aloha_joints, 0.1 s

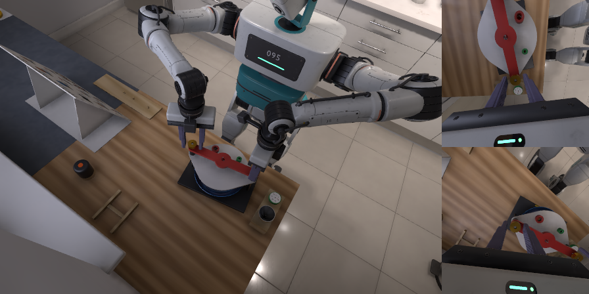R joints 105 21 -93 83 -76 94 -147, 493 -74 968, 0 0 -100, -49 87 0, 44. L joints 128 29 -122 98 122 -76 151, 456 143 968, 0 1 -100, -100 -10 0, 44. Torso joints 299. Base. Camera 841 196 1647, -49 -23 -84, -54 83 8
[2.238, 0.501, -2.130, 1.711, 2.125, -1.333, 2.643, 0.34, 1.836, 0.358, -1.624, 1.449, -1.329, 1.637, -2.560, 0.34, 0.299, 0.000, 0.000, 0.000]

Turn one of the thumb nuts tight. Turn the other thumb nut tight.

[2.239, 0.502, -2.130, 1.712, 2.125, -1.333, 2.642, 0.17, 1.837, 0.358, -1.623, 1.449, -1.329, 1.637, -2.560, 0.17, 0.299, 0.000, 0.000, 0.000]
